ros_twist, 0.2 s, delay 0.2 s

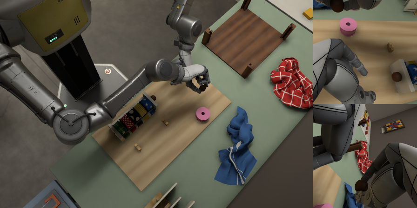R 627 260 165, 58 10 -81, 9 98 18, 10, tips 15 32 134, 17 67 135, 7 48 68, -11 47 60. L 489 217 103, -30 -65 -70, -91 -4 42, 21, tips 14 -25 134, 16 -76 136, 7 -47 80, -11 -43 71. Base. Camera 798 -164 1093, -25 24 -94, 69 72 0

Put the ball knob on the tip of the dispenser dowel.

right_twist: {linear: {x: -0.057, y: -0.172, z: 0.068}, angular: {x: 0.59, y: 0.30, z: -0.29}}
right_gripper: {position: 0.000}
right_thumb: {thumb_x: 0.000, thumb_y: 0.000, thumb_z: 0.000}
right_index: {index_x: 0.000, index_y: 0.000, index_z: 0.000}
right_middle: {middle_x: 0.000, middle_y: 0.000, middle_z: 0.000}
right_ring: {ring_x: 0.000, ring_y: 0.000, ring_z: 0.000}
left_twist: {linear: {x: 0.017, y: -0.128, z: -0.070}, angular: {x: -0.25, y: 0.44, z: 0.08}}
left_gripper: {position: 0.021}
left_thumb: {thumb_x: 0.000, thumb_y: 0.000, thumb_z: 0.000}
left_index: {index_x: 0.000, index_y: 0.000, index_z: 0.000}
left_middle: {middle_x: 0.000, middle_y: 0.000, middle_z: 0.000}
left_ring: {ring_x: 0.000, ring_y: 0.000, ring_z: 0.000}
cmd_vel: {linear: {x: 0.000, y: 0.000}, angular: {z: 0.00}}
